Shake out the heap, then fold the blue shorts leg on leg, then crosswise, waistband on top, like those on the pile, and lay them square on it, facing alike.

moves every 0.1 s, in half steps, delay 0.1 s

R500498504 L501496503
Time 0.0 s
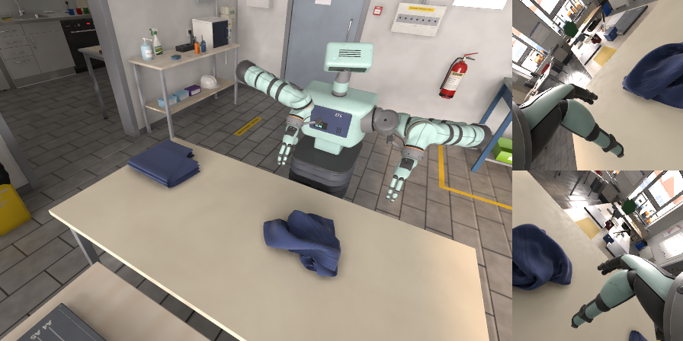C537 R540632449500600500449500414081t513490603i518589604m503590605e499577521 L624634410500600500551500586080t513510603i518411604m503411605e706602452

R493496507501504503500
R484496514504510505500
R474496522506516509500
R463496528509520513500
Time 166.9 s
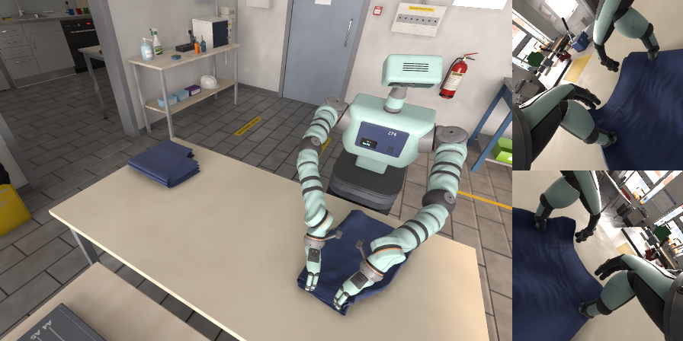C537 R557693363500600501478500403057t513505604i518574605m503574605e562626456 L581693347500600500583500556056t513495604i518426606m504426605e660639402

R504506505 L503506507
hold
hold
hold
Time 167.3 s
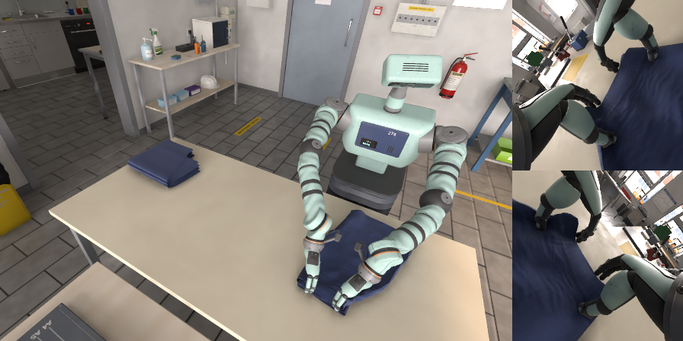C537 R558695363500600500478500403057t512505604i518574605m503574605e563628456 L581694347500600500583500556056t513495604i518427606m504426605e659639403

L504496505
R503500507 L504498505
R503502507 L504500505
R501502506 L502500504
R501502506
R503502507 L504500505
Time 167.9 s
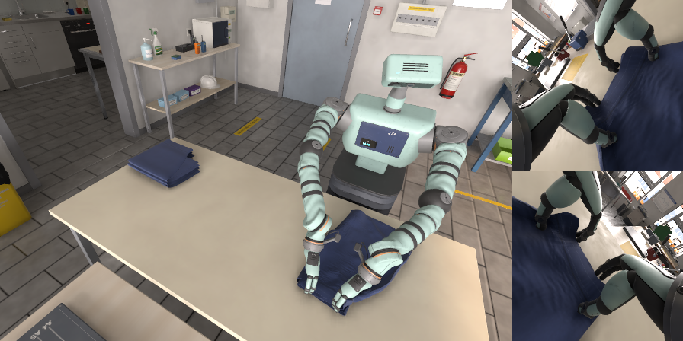C537 R557696363500600500478500403057t512505604i518574605m503574605e564629456 L581695347500600500583500556056t513495604i518427606m504426605e658639403

R503502507t500501500i500499500 L504502505
L504504505
L504504505
R502502504 L504504505
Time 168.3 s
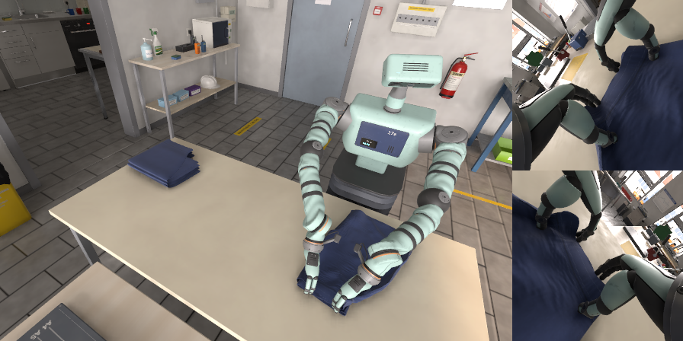C537 R558696363500600500478500403056t512505604i518574605m503574605e564629456 L581696347500600500583500556056t513495604i518427606m504426605e658639404

R502504504t500502500i500498500m500499500 Lt500499500
Rt501511500i500493500m500497500 L504504505t501488500i500507500m500504500
Rt502520499i500487500m500493500 Lt502477497i500514499m500508499
Rt502524497i500485499m500492499 Lt502470495i500519498m500511499
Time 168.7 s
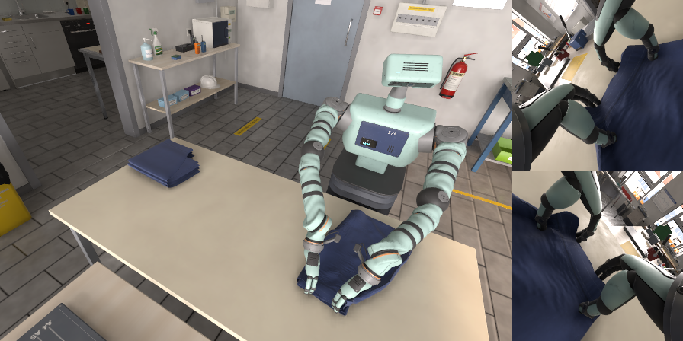C537 R558696363500600500478500403052t512508604i518571605m503572605e565629456 L581696347500600500583500556051t512492604i518429606m504428605e658639404

Rt503530493i499481497m501489499 Lt503466491i499522496m500513498
Rt502520495m500490499 Lt502479494i499515497m500511499
Rt501510497i500491498m500494499 Lt501490497i500509498m500507499
Rt499495502i500501501m500499501 Lt500504502i500501500m500500501
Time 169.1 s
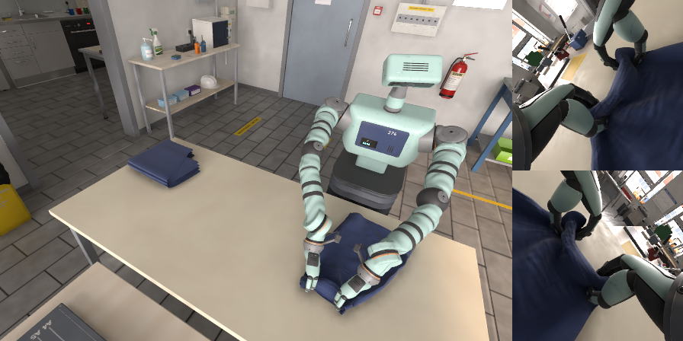C537 R558697363500600500478500403013t514533600i517556604m504561604e565630456 L581697347500600500583500556012t514467600i517443604m504440604e658639404

R498500506t498484504i500507502m500504502 L505502503t499515503i500494501m500495501
Rt498482504i500509502m500505502 Lt498519503i500492501m500494501
Rt499481503i500508501 Lt499519503i500491501m500494501
Rt499483502i501506500m500502500 L504504505500500500500t499517502i500493501
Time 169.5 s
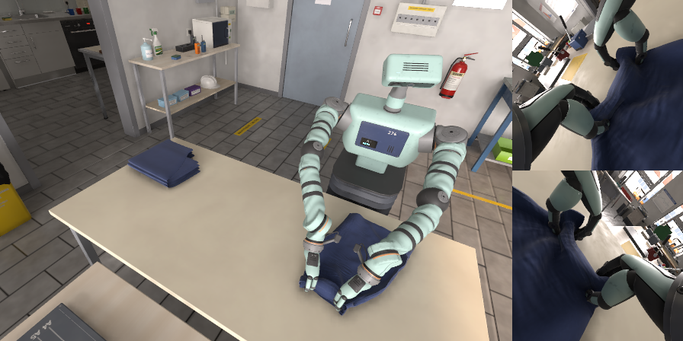C537 R558696363500600500478500403029t513522603i517563606m503564606e565629456 L581696347500600500583500556028t513478603i517438605m504437605e657639404

Rt500485501 Lt500513501i500495501m500497501
Ri500501500 L505504503t500511501
Rt501503500i500498500m500498500 L503504502t500499500i500501500m500499500
Rt501516498i499492499m500496499 Lt501487499i500507499m500503500
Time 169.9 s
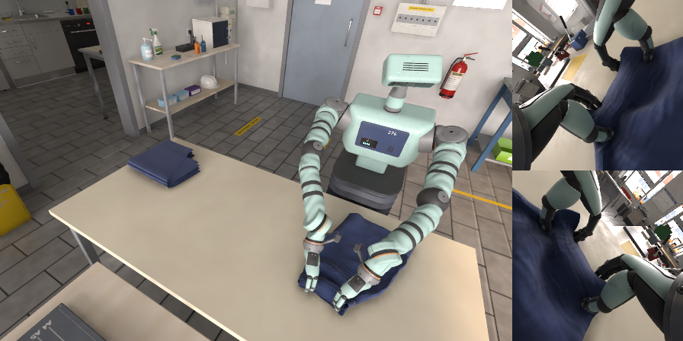C537 R558696363500600501478501403043t512510605i518567605m503565606e565629456 L581696347500600500583500556043t512489604i518432606m504434605e657639404

R501506503t502528494i499485497m500492498 Lt502473494i500516497m500508498
Rt504537487i499479494m500489496 Lt504462487i500523494m500512497
R501504503t504532487i500480494m500488497 Lt504465484i499523492m500513496
Rt502517493i500488496 Lt503479491i499515495m500510498
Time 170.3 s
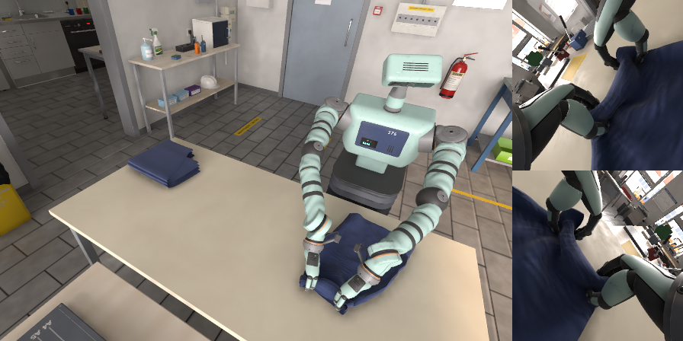C537 R558697363500600501478501403007t514536599i517554603m503557603e565630456 L581697347500600500583500556008t514465599i518446603m504443603e657639404

R500500504t501506499i500493499m500496500 L507502504t501491497i499510497m500505499
R500502504t500501501i500495500m500498500 L507502504t500497500i500506499m500502500
Rt499498502i500497501m500499501 Lt500501502i500504500m500502501
R501504506t499497502i500498500 Lt500503502i500503500m500501500
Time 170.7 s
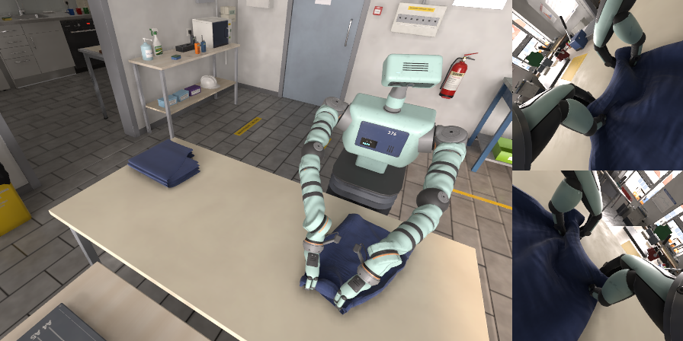C537 R558697363500600500478500403006t514536600i518554604m503555604e565630456 L581697347499600500583500556006t514464600i517445604m503445604e658640404

Rt499496502i500499500 Lt500504502i500502500m500501500
Rt499495502 Lt500504502m500501500
R500506507t499494502i500499500m500499500 Lt500504502i500501501m500500501
Rt499492503i500500501m500501500 Lt500506502i501500501
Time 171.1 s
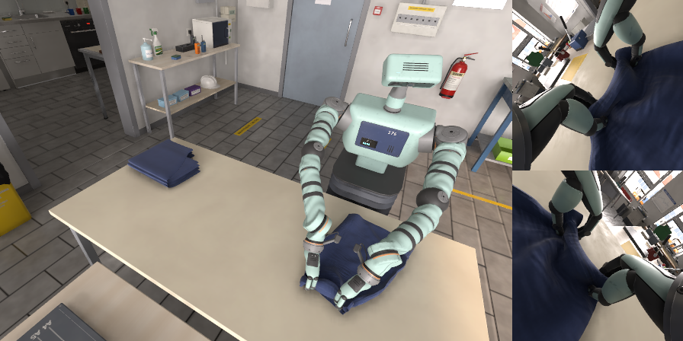C537 R558697363500600500478500403008t514535601i518555605m503555605e565630456 L581697347499600500583500556010t513468602i517446604m503445604e657639404

R500504504i500501500 Li501498501m500498501
Rt499496502i500498500m500498500 Lt500499500i500502499m500501500
Rt500502500i500495498m500496499 Lt500493498i500505498m500503499
hold
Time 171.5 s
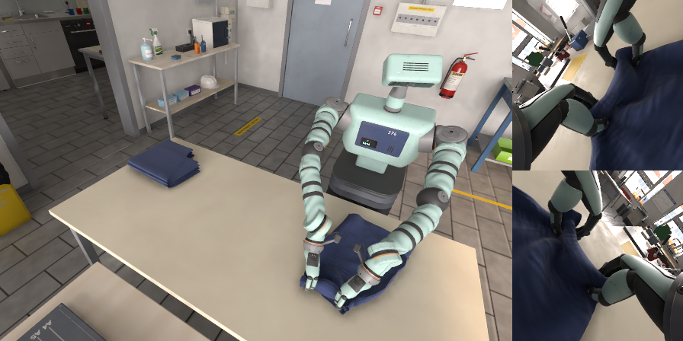C537 R558697363500600500478500403010t514533602i518556605m503555605e565630456 L581696347499600500583500556012t513470603i518445605m504445605e657639404

Rt501510497i499490497m500494498 Lt501485495i500510497m500505498
Rt502519491i499485494m501491496 Lt503476489i499517494m500508497
Rt503526485i499479491m501489495 L503502502t504471484i499521491m500510496
R500504504t504527484i499478491m501489495 Lt504472483i499521491m500511496
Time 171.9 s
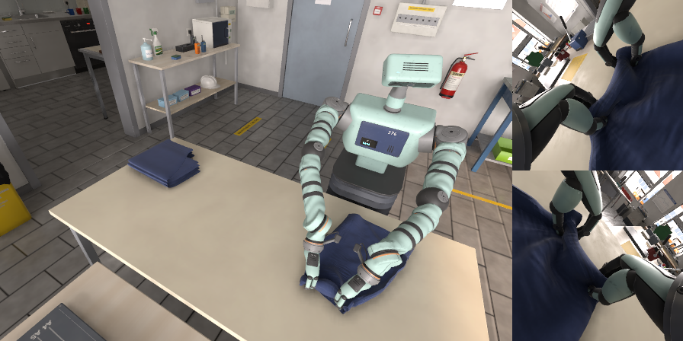C537 R558697363500600500478500403005t514535602i517553604m504552604e565630456 L581697347500600500583500556005t513465602i517448604m503447604e657639404

L504504500t505471483m501511496
Ri499478490m500489495 Lt505471482i499521490
Rt503527483i495479490m500487494 Li499522490m501511495
Rt503528483 L505504503i498522490m500512495
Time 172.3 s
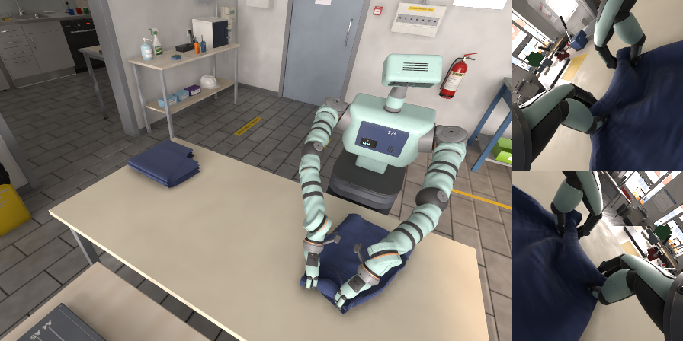C537 R558697363500600500478500403003t515536601i522551604m504552605e565630456 L581696347500600500583500556004t514465602i518449604m504448604e657639404

hold
R500504504i497478489 Lt505470482
hold
Lt504470481i498522489
